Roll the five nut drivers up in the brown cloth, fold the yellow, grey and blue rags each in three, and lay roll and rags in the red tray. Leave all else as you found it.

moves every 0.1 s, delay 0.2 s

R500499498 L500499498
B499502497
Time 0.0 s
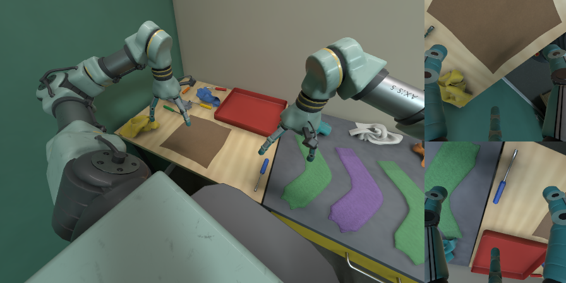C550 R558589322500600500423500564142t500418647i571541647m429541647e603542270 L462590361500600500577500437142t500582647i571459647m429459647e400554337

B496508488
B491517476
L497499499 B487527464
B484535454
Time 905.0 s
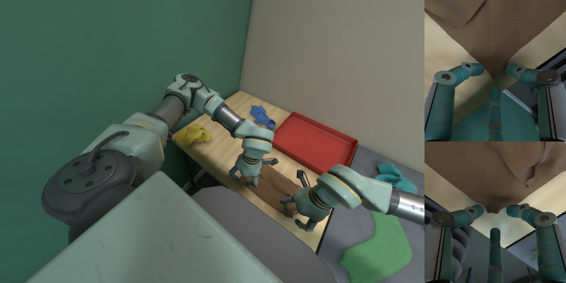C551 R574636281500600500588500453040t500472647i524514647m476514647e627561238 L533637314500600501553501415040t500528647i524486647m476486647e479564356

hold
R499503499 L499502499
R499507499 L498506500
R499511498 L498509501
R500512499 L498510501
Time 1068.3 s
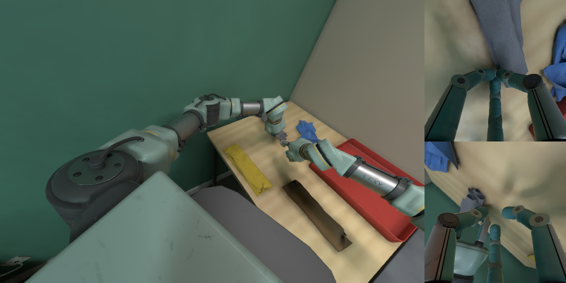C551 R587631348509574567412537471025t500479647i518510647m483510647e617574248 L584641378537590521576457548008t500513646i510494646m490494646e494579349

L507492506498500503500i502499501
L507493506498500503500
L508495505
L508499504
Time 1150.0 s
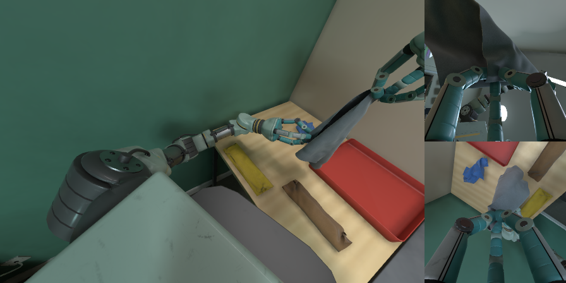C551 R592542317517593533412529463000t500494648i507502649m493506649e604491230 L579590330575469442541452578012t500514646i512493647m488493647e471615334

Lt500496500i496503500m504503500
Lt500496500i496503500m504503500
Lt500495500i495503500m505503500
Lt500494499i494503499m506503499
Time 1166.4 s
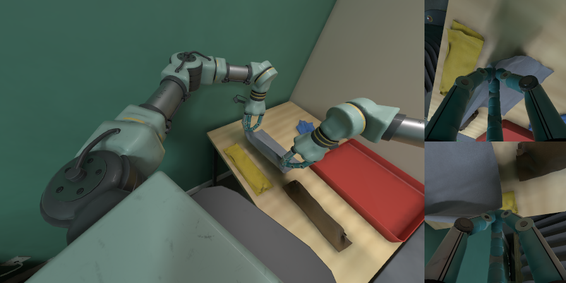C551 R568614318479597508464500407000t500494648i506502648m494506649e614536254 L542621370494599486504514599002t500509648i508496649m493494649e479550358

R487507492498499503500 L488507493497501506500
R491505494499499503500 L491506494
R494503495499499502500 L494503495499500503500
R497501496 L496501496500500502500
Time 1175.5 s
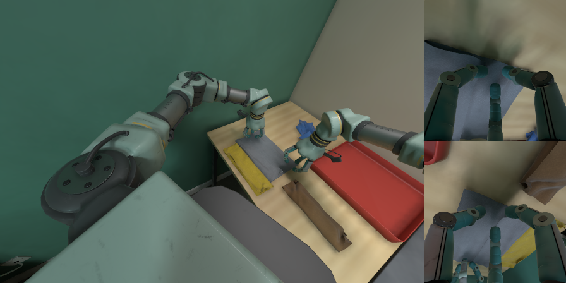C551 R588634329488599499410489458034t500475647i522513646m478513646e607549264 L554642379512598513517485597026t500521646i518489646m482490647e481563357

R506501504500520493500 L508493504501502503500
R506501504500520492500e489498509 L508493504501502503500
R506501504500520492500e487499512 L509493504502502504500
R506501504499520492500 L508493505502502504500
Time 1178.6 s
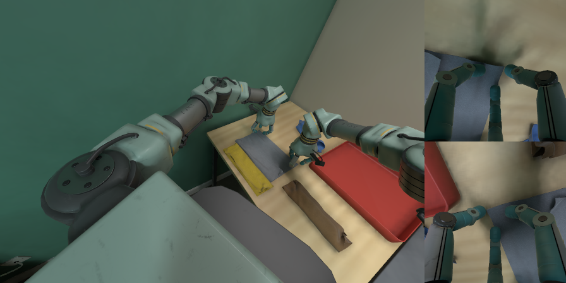C551 R596642336513599495407514533034t500475647i522513646m478513646e594553274 L566642387505598518525482595034t500525646i522487646m478488647e500563349

R500503498
hold
hold
hold
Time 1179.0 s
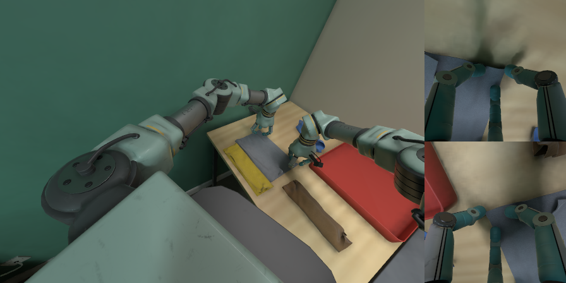C551 R596644336513599495407514533033t500475647i521512646m479513646e594555275 L566644387505598518525482595033t500525646i522488646m479488646e501565349

R499500498t500505500i497498501m504498501 L499499498t500496500i497502500m504502500
R498500499 L498499497
R497501499t500505500m504498500 L498499496t500496500
R497501499t500505500i496498500m505497500 L498499496t500496500i496502500m504502500
R497501498t500505500i495498500m505497500 L499499496t500496500m504502500
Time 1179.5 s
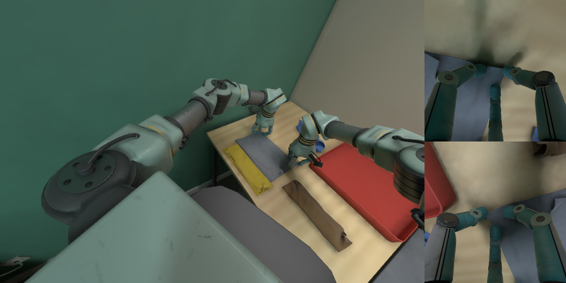C551 R596644336513599495407514533027t500479647i519510647m481511647e594555275 L566644386505598518525482595028t500521646i520489646m481490646e501565349

R497501498t500505500m505498500 L499499496t500496500i497502500m504502500
R497501498t500505500i496499500m506498500 L499499496t500496500i496502500m504502500
R497501498t500505500i496498500m506498500 L498499496t500496500m505502500
R497501498t500505500i496499501m506498500 L498499496t500496500i496502500
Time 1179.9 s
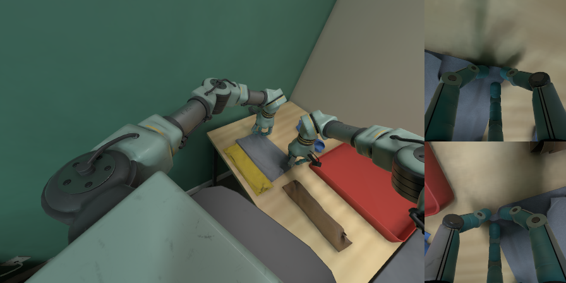C551 R595644337513599496407514533016t500485647i515508646m485508647e593555275 L566644386505598518525482595020t500517646i516491646m484492647e500565349

R497501498t500506500i496498501m506498500 L498499496t500496500i496502500m505502500
R497500498t500506499i495498500m506498499 L499499495t500496500i496502500m505502500
R497500498t500506500i495498500m506498500 L499499495t500496500i496502500m505502500
R497500499t500507499i494498499m507497499 L499499496t500496500i496502500m506503499
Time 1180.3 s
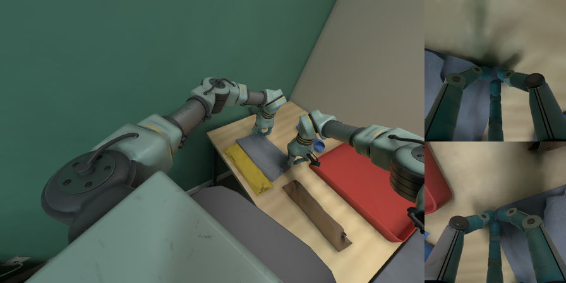C551 R594644337513599496407514533006t500491647i510505647m489505647e593555276 L566644385505598518525482595010t500512646i512493646m488494647e499565350

R496501499t500502499i494497499m503500499 L499498497t500496500i496502500m506503499
Rt500508496i492496496m509496495 Lt500496500i496502500
Rt500512494i487493493m514493492 Lt500495500i495502500m505503500
Rt500515492i484492490m518491490 L499499498t500494500i495503500m505503500
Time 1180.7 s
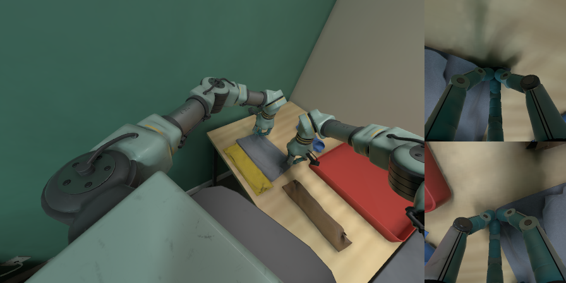C551 R594644338513599495407514534004t500491649i509504648m490505649e592555276 L565644384505598518525482595001t500508647i509495647m493496647e499564350

Lt500493499i494503499m506504499
Li493504498m507504498
Lt500493497i494504497m507504496
Lt500489494i489507493m513508492
Lt500485492i484510490m517510489
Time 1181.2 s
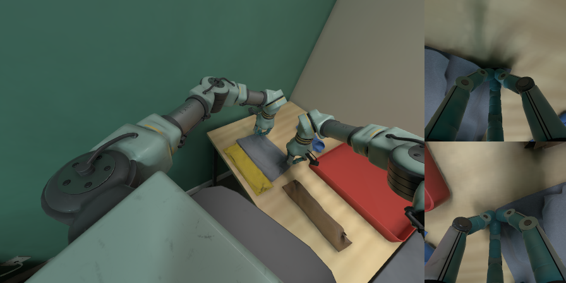C551 R593644338513599495407514534002t500492648i509504648m491505648e592555276 L565643384505598518525481595000t500506649i507496649m494496649e499564350

Lt500484491i484510489m518511488
hold
Lt500485492
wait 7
R499499498 L499498499
R499496497 L499496499
R499494497 L499493499
R499493497t500514493 L500492498
R500492497 L500491498
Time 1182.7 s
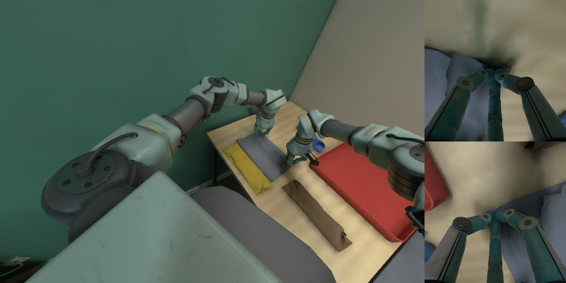C551 R593643337513599495407514533002t500492648i508505648m492505648e592555276 L565643384505598518525482595000t500505649i506496648m495496649e499564350

R500492497 L499492498
hold
hold
L500498498t500499498i498502498m502502498
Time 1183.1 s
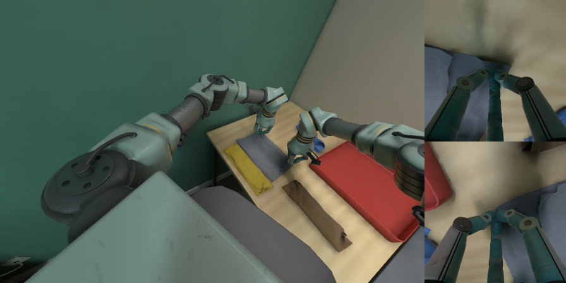C551 R593641337513599495407514533001t500493648i508505648m493506648e593553275 L565641384505598518525482595000t500505649i506496648m495496649e498562351

Li498501498m502501498
Lt500499498m502501498
Lt500497498i496502498m504502497
Lt500495497i494504497m506503496
Li493504496m507504496
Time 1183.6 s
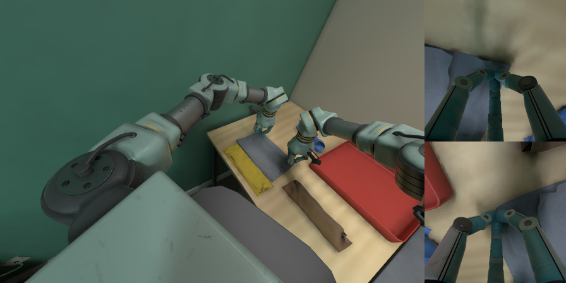C551 R593641337513599495407514533001t500493648i508505648m493507648e593552275 L565641383505598518525482595000t500507648i507496648m493496648e498562351

Lt500495497
Li493504496m507504496
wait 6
L500498500t500496498i494503497m506503497
L501499501499500500500t500503499i501499498m499500498
L502499502498500501500t500516500i512493500m487493500
L502499502497500501500t500519499i519489499m481489499
L502498502497500501500t500519500
L501498502497500500500
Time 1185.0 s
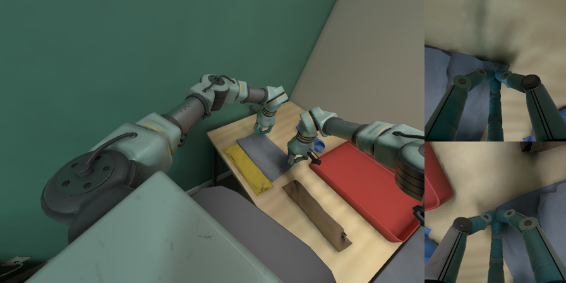C551 R593641337513599495407514533001t500493648i508505648m494507648e593552275 L566641384504599517525483595005t500511647i508495646m491495647e499563350

L501499501497500500500
L501499502t500501500
L501499500499500501500t500499500
Lt500499500
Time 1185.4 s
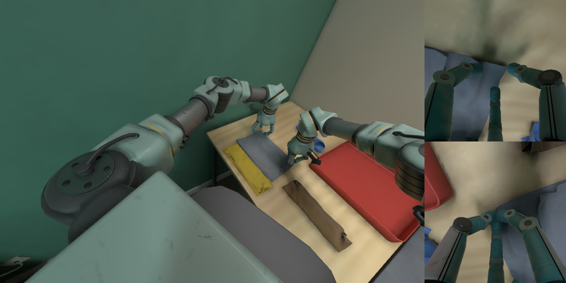C550 R592638340513599495407514533001t500493648i508505648m494507648e591549278 L565638389504599513525487596043t500530647i525485646m475485647e501560351

Li500501500
hold
hold
hold
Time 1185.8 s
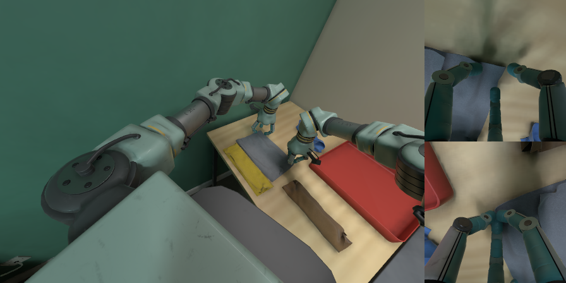C550 R592638340513599495407514533001t500493648i508505648m494507648e591549278 L565638389503599512525488596043t500529647i526486646m474485647e503561350

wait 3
L499500498
L499502498
L499504498
L499505498
L499505497
L499504497
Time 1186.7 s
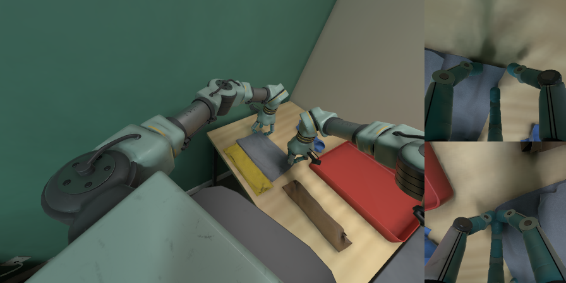C551 R593641337513599495407514533001t500493648i508505648m494507648e593552275 L567642386503599512525488596043t500529647i525486646m474485647e504565347

hold
L499501498
Li499499500
hold
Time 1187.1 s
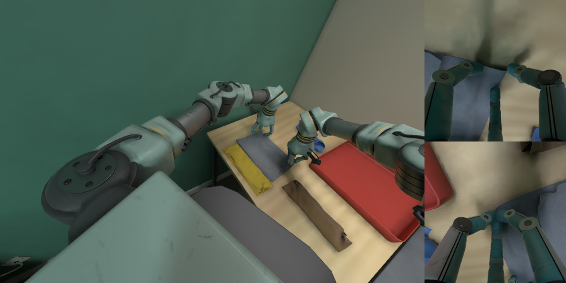C551 R593641337513599495407514533001t500493648i508505648m494507648e593552275 L567644386503599512525488596042t500529647i526486646m475485646e505566347

Lm500500501
Li500499501
hold
Lt500496500i497501501m503502500
L498501497t500495500i496502500m504503500
L499501496t500495500i495502500m504503500
Lt500495500i496502500m504502500
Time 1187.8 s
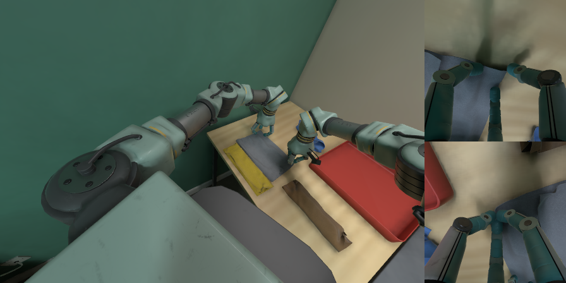C551 R593641337513599495407514533001t500493648i508505648m494507648e593553276 L567644386503599511525488596041t500528647i525486647m476486647e505566347

L499500496t500495500i496502500m504502500
L498500495t500495500i496502500m504502500
L498500495t500495500i496502500m504502500
Lt500495500i496501500m504501500
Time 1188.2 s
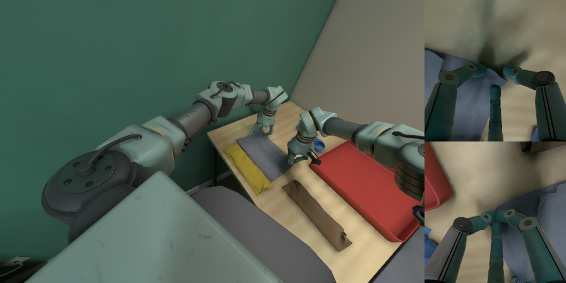C551 R593641337513599495407514533001t500493648i508505648m494507648e593553276 L567644386503599511525488596028t500522647i520489646m480489646e505566347

L499500496t500495500i496501501m504501501
L499499496t500495500i497501501m504501501
L499499495t500495500i496502501m504502501
L498500495t500495500i496502500m504502500
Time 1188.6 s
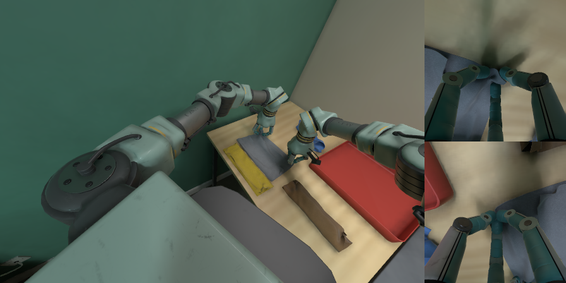C551 R593641337513599495407514533001t500493648i508505648m494507648e593553276 L567644385503599512525488596018t500515647i515492646m485492646e504566347

Lt500495500i495502500m505502500
L498500496t500495500i495502500m505502500
L499499496t500495500i495502500m505502500
L499499496t500494500i495502500m506502500
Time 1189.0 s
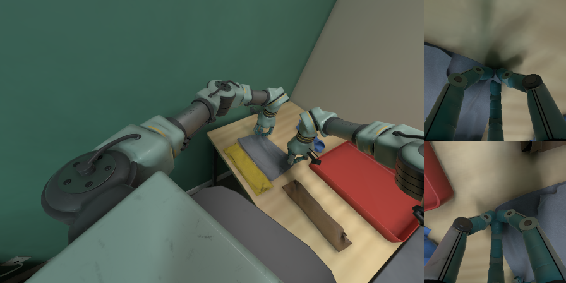C551 R593641337513599495407514533001t500493648i508505648m494507648e593553276 L567644384503599512525488596007t500510647i511494647m489495647e504565348

L499499496t500493499i494503499m506503499
L499500496t500498499i497501499m507504499
Lt500492496i492505496m509504496
Lt500487493i487507492m514507492
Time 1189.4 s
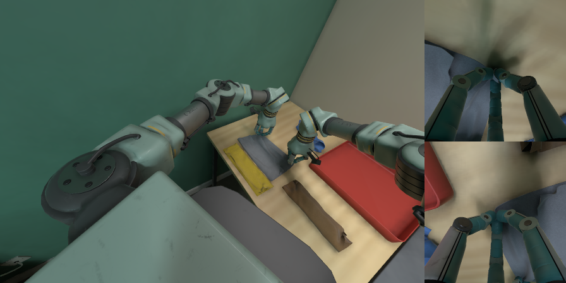C551 R593641337513599495407514533001t500493648i508505648m494507648e593553276 L567644383503599512525488596003t500508649i509495648m491495649e503565348

L498501497t500484492i483509490m517509489
hold
hold
hold
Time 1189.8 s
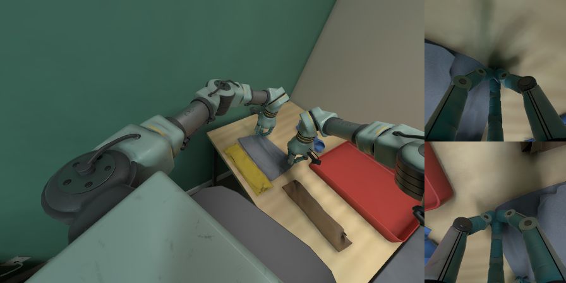C551 R593641337513599495407514533001t500493648i508505648m494507648e593553276 L567644383503599512525488596001t500507649i508495648m492495648e503565348

L498498498
L498496498
L497494498
L498492498
R499498498 L498491499
L498492499
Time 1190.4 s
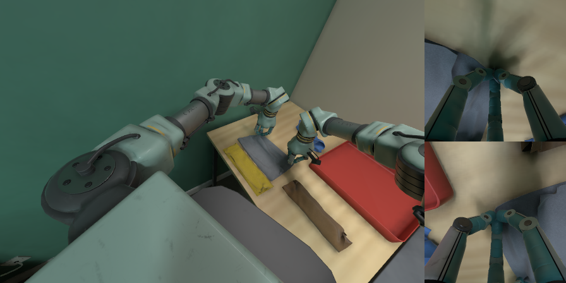C551 R593641337513599495407514533001t500493648i508505648m494507648e593553275 L567643383503599512525488596001t500507648i508495648m493495648e503564348

hold
L499496498
hold
hold
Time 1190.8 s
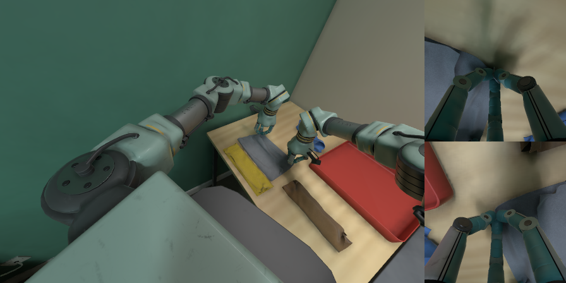C551 R593641337513599495407514533001t500493648i508505648m494507648e593552275 L566641383503599512525488596001t500507648i508495648m493495648e502563349

hold
R499496497504495503500 L498496498500502499500
R498494496508490505500 L497494498500505498500
R499492494511486508500 L496491498500508498500
R497491494512485509500 L497490497500509498500
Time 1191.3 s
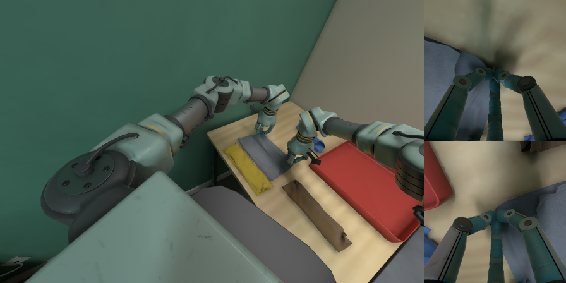C551 R593641337512599496406513532001t500493648i508505648m494507648e593552275 L566641383503599511526488596001t500507648i508495648m493495648e501563349

R498490494512484509500 L497490497500509498500
R497490495512484508500 L496491498499509498500
R496491495512483506500 L495492498498510497500
R495493494511482504500 L494492498498511497500
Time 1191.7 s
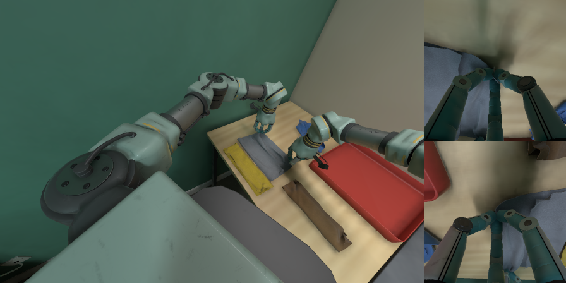C551 R592638336502599512401500516001t500493648i508506648m494507648e605550266 L565638383507599511535487593001t500507648i508495648m493495648e497561351

R495493494511481502500 L494493498497512497500
R495493494510480500500 L494493498497512498500
R495493494510480499500 L494493498496512498500
R494494494510480499500 L494493497496511498500
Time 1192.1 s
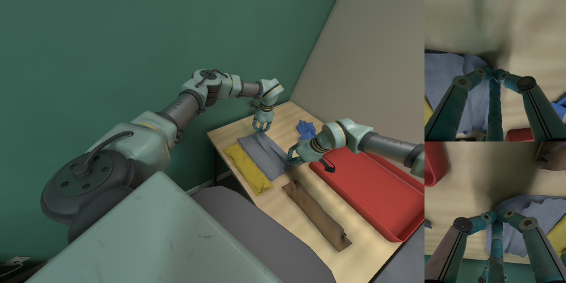C550 R589633338492597525400493493001t500493647i508506648m494507648e611547261 L562632385511599507547488588001t500507648i508495648m493495648e491557356

R495494494510480500500 L494493498496511497500
R495494495510480500500 L494493497497512497500
R495494495510480498500 L494493497497512498500
R494495494509481497500 L494494497498512498500
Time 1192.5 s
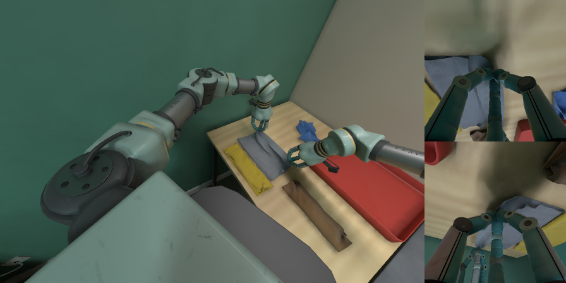C551 R588634334486593534405497468001t500494647i507506648m494507648e617551252 L562634382515599500559491581001t500507648i508494648m493495648e490559354

R494496494508481495500 L494495497498511499500
R493496495508481493500 L494496497499511499500
R493496495508481492500e502497498 L494496496499510499500
R494496495508481492500 L493496497499510499500
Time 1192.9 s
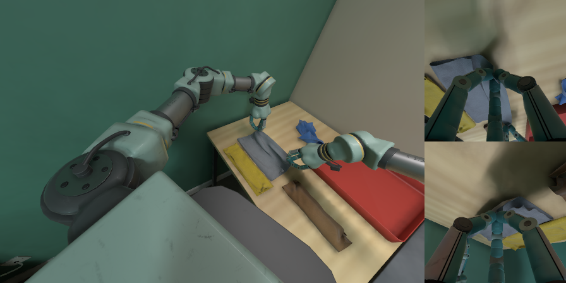C551 R586632332480589540416505446000t500493648i505505647m494507648e620552247 L560632382517598495570492571001t500507648i508494648m493495648e487559355

R494496495507481492500 L493496496499510500500
R494497495507481492500 L493496497499511500500
R493497495507481491500 L494496497499511500500
R494497494508481491500 L494496497499511499500
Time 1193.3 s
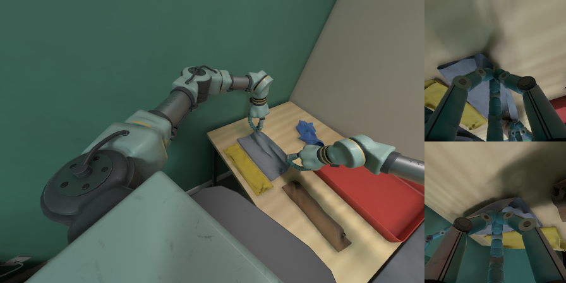C551 R584632331478588543433519428000t500493648i504505646m494507648e621551246 L558632381517598491578492562001t500507648i508494648m493495648e485559356

R493496495508480492500 L493496496499510499500
R494496494508481492500 L493496496499510499500
R493497495507481492500 L493497496499511499500
R494499495507481491500 L494498496500511499500
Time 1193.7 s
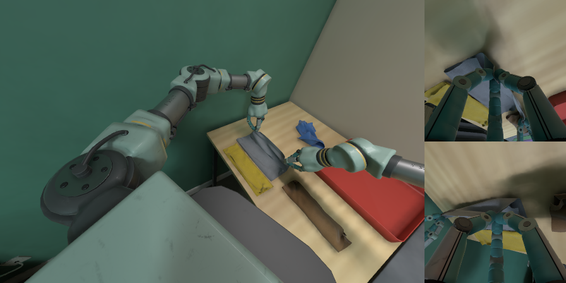C551 R582631330477586546454532417000t500493648i504505646m494507648e622550245 L556631380516598488586492551001t500507648i508494648m492495648e484558356

R494500496506481491500 L493499496501511499500
R494500495506481491500 L493500496502511499500
R493500495506481491500e498497503 L493500496502511499500
R493500495507480491500e498496503 L493500496502511499500
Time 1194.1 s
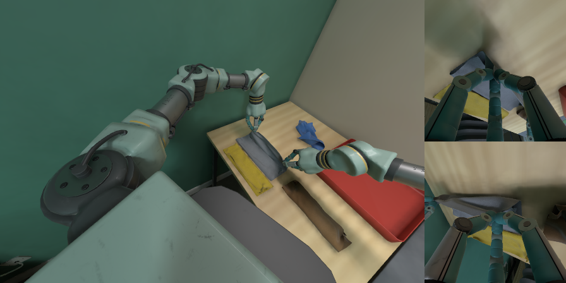C551 R580631329475584548479543412000t500493648i504505646m494507648e623549244 L554630379516598485592491539001t500507648i508494648m492495648e482558357

R494500495507481491500 L493500496502511498500
R494500495507481491500 L493500496502511498500
R493501495506481491500 L494500496502511498500
R493501495506481491500 L494500495501511499500
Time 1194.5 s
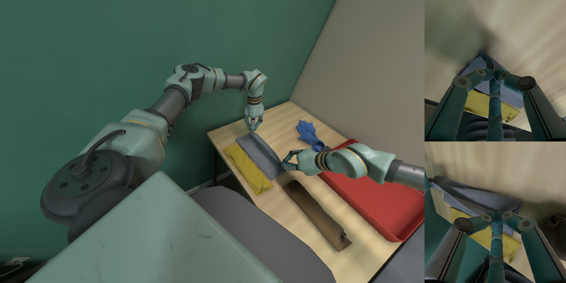C551 R578631328473584548506551414000t500494648i504503645m494507648e622547244 L552631378515598486596489525001t500507648i508494648m492495649e480557357

R494501495506481492500 L493500496502511499500
R493501495506481492500 L492501495502511499500
R492503494506480491500 L492503495503512499500
R491504493506480491500 L491504494504512499500
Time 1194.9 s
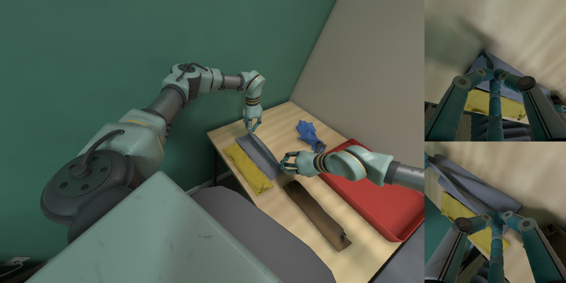C551 R576631326471583548532555423000t500493648i504503645m494507648e622547245 L550631377515598485598487512001t500507648i508494648m492495649e477557358

R491505493506480492500 L491505494504512499500
R491505493506481492500 L490505495505512498500
R491506494506482492500 L491505495504511499500
R492505494505484493500 L492504495504510499500
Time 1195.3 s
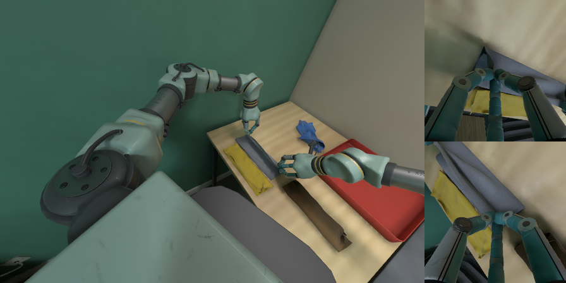C551 R573633325468583546555556438000t500493648i504503645m494507648e621546246 L547633376514598488599485496001t500507648i508494648m492495649e474557359

R495503495503490496500
L497500498501503500500
hold
R499499498500500500500
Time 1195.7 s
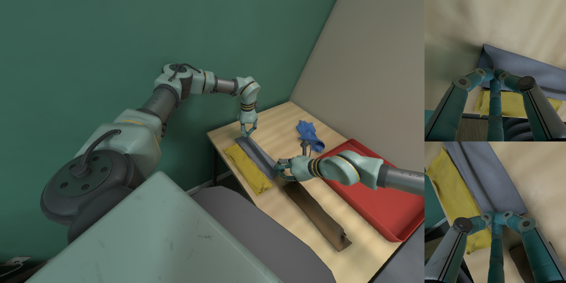C551 R570635324466583545571554454000t500493648i504503645m494507648e621547247 L544635374514598490597484484001t500507648i508494648m492496649e470558359

hold
hold
R498500497500499499500 L498500498501501500500
R496501497500498498500 L496502497502503500500
R495502496499498498500 L494504497503504500500
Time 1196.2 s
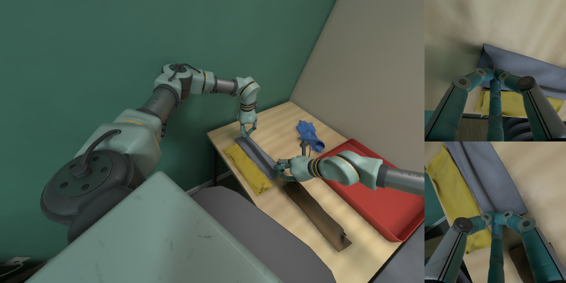C551 R570635324466583545571554455000t500493648i504503645m494507648e621547247 L544635374514598490597484483001t500507648i508494648m492496649e470558359

R495503497499498498500 L494504497503504501500
R495503497499498498500 L494504497503503501500
R495504497500498497500 L495504497503503501500
R495504496 L495505497503503501500
